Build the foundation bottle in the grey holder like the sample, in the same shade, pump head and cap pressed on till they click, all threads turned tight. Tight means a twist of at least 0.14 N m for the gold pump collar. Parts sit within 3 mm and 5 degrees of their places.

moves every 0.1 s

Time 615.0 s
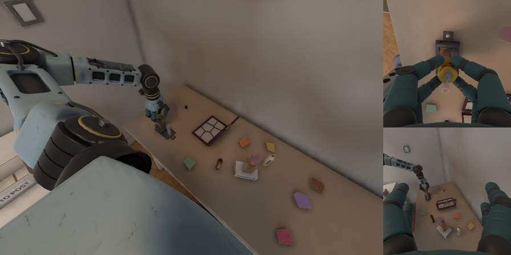C554 R598538277445517582584512553112t519434631i519566631m481566631r481434631e600594205 L461632361500600500562500578009t519513630i519488630m481485630r481516630e407543319

Lt500498499i501505498m501506498r501494498
Lt500501500i500501500m500500501r500499500
L499501500500498500500t500502500i500498500m500498500r500502500
L499501500500496500500t500504500i500496500m500496500r500504500
L499501500500487500500t500507500i500492500m500494499r500506500
L499501500500474500500t499508501i500491500m500493500r500507500
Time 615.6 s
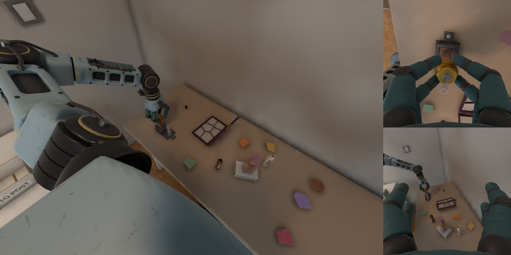C554 R598538277445517582584512553112t519434631i519566631m481566631r481434631e600594205 L461632361500600500555500583019t519518630i519483630m481480630r481520631e407543319

L500500499500459500500i500491500m500494500
L500499498500447500500t500502501i500496501m500497501r500501501
L500499498500439500500m500500501
L500499498500435500500i500501500
